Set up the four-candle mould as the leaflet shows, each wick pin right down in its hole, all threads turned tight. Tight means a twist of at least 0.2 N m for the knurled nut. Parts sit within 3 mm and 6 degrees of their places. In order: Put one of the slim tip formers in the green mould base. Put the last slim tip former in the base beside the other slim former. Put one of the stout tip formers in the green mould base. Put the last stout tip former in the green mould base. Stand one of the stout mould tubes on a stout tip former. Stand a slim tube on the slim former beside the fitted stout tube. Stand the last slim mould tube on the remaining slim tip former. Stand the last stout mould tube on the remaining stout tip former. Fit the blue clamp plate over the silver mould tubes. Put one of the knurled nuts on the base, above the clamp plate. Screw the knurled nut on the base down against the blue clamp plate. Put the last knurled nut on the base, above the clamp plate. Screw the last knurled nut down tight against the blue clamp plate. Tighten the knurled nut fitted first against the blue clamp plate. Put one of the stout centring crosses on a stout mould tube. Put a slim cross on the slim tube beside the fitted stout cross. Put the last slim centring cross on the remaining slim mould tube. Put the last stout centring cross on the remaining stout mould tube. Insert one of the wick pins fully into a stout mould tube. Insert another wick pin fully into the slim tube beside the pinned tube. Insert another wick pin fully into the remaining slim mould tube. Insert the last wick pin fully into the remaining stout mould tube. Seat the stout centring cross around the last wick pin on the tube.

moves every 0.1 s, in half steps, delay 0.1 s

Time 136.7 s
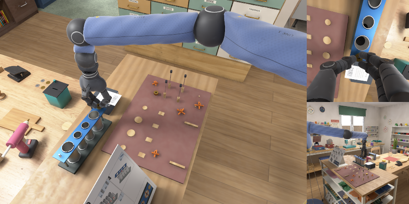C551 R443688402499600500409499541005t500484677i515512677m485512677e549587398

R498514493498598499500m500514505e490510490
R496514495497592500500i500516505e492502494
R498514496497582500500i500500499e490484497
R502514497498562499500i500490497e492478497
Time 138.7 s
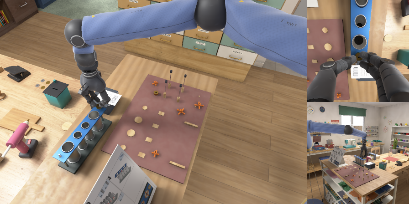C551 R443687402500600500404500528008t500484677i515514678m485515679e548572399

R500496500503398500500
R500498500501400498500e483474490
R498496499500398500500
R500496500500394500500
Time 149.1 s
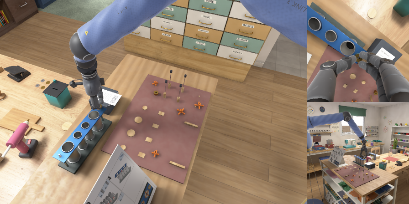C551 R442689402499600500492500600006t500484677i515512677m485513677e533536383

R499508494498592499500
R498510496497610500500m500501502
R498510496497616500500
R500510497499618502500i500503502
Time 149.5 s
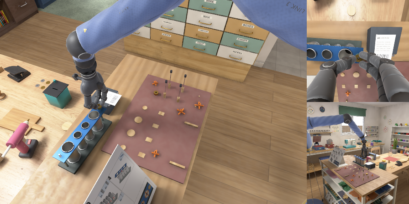C551 R442689402500600500562500579007t500484677i515513677m485514677e536544388

R498510496499616502500
R498510496499614502500i500501501
R498510496499614502500i500499500
R500510497499614502500i500499499
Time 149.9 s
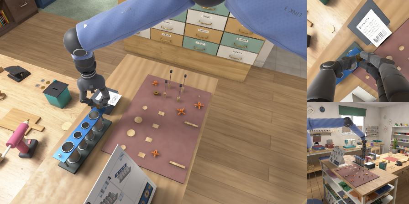C551 R441689402500600500600500508008t500484677i515515679m485514678e540554393

R501510498499612502500m500500502
R501510498499610502500i500498499e508548509
R501510498499610502500i500498499
R501510498500610500500
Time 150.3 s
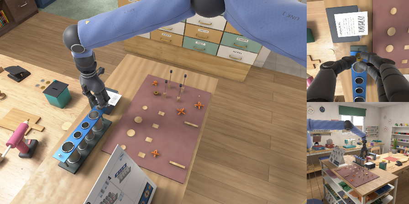C551 R442689403500600499575500434007t500484677i515516679m485512678e543563396

R503510500500610500500i500497498m500503502
R503510500502608501500
R504510498502606501500i500496499m500504503
R504510498500604500500i500495499m500505503e503538500
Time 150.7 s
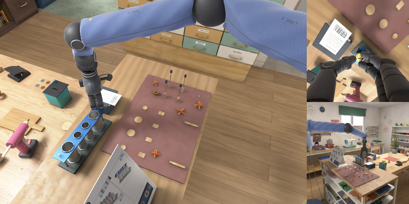C551 R442689403499600500507500400007t500484677i515516678m485511677e546571398

R504510498500604500500
R504510498500604500500m500507504
R505510496498604499500
R505510496500604497500m500508504
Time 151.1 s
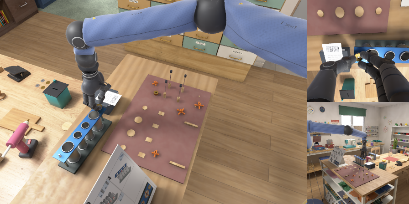C551 R443689403499600499438499422006t500484677i515514678m485511677e548577399

R504510495500604497500m500509504e493534490
R504510495500602497500i500496498m500510504e497526490
R504510495498604499500m500511504
R505510494498602499500
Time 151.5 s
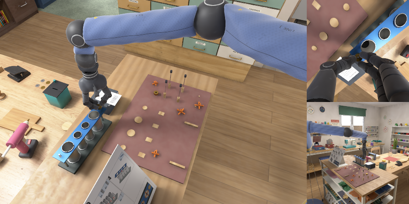C551 R443689402499600500401499485005t500484677i515513678m485511677e549582398

R504510495498604499500m500512504
R504510495498604499500i500498499
R504510495498604499500m500511505e494522491
R504510495498602499500m500511505e489510492
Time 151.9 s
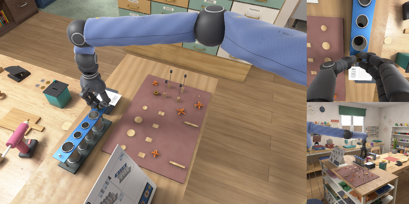C551 R443689402499600500417499556006t500484677i515512677m485513677e550587398

R504510495498592499500i500499500e488498493
R502510497498586499500i500501501e486480495
R502510497498562499500i500502501e486478495
R504510498498530499500e494494495
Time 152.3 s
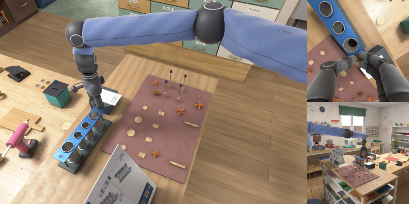C551 R442689401499600501461499592006t500484677i515512678m485514678e548583398

R504510498497510500500e497504498
Ri500502501
hold
R504504498
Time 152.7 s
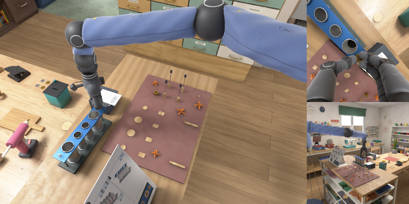C551 R442689401499600500465499594007t500484677i515513678m485514678e549582398

R504494498e494492498
R504488498500486500500i500501500m500510504e493484500
R503488500500456500500e491480498
R504492498500428500500m500495498e490482497
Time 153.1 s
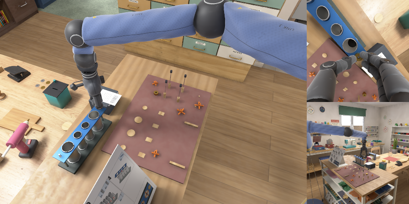C551 R443688402500600500446500584012t500484677i515514678m485524682e549579399

R504494498501412498500m500491497e492478494
R502494497503402500500m500492497
R502496497500398500500
R502496501500398500500m500498499
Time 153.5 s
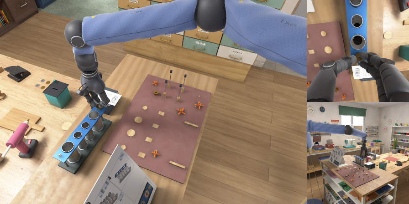C551 R443687402500600500407500536008t500484677i515514678m485515679e548573399

R502496501501400498500e483470490
R500498500503400500500
R498496499502398501500
R498498499500398500500
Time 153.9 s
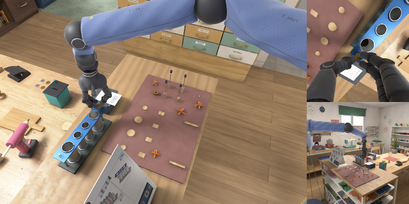C551 R443688403500600500407500464008t500484677i515514678m485514678e547567398

R498496499500394500500e481470486
R498496499503396500500
R498496499503396500500
R497496498501396498500e474470481
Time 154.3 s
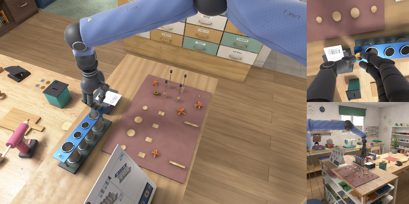C551 R443688403500600500459500409008t500484677i515514678m485514678e544559396

R497496498500396500500
R497496498502392501500
R498498496502392501500e477466478
R499496494502388501500
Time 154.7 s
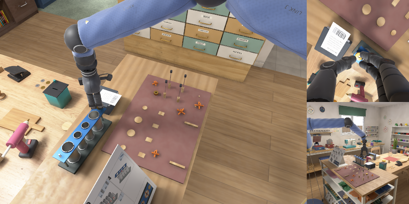C551 R442688403500600500536500407008t500484677i515514678m485514678e541550393

R496494495503390500500
R499496494501388498500
R499498492500388500500
R499496494502386501500e474462468
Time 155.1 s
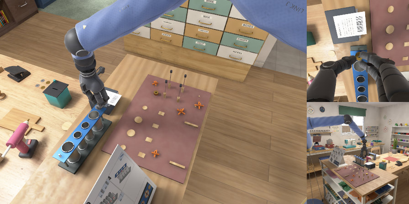C551 R441688403500600500593500464008t500484677i515514678m485514678e536542387

R500496493502386501500
R502494494502390501500
R502496494500400500500e486496485
R502496497500404500500e492512497
